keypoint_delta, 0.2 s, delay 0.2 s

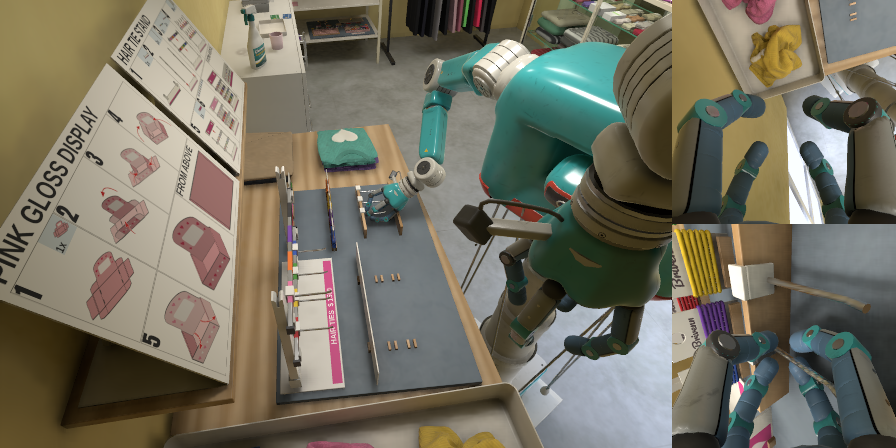R 83 818 827, -75 66 -6, 52 53 -66, 17, tips 0 -16 123, 15 0 123, 0 15 123, -15 0 123. L 180 309 176, 0 100 0, -57 0 82, 42, tips 0 28 123, 28 0 123, 0 -28 123, -28 0 123. Base. Camera 861, -2 72 69, 100 3 0

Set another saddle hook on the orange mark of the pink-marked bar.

R500500500507506492494493508t500507500i494500500m500493500r506500501 L500500500502500496497500504i501500500m500499500r499500500 B500500500
